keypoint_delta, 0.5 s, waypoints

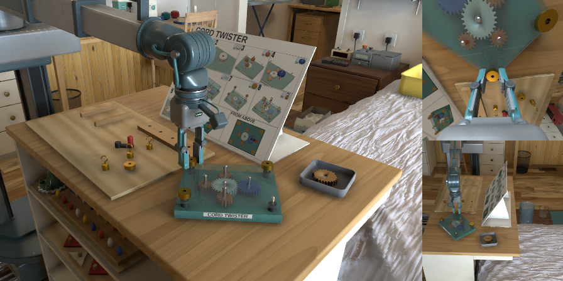R -36 371 663, 0 100 0, -78 0 -62, 25. Base. Camera 430, 1 44 90, 100 -2 0

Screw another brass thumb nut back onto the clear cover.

R500500500483500479516500521 B500500500
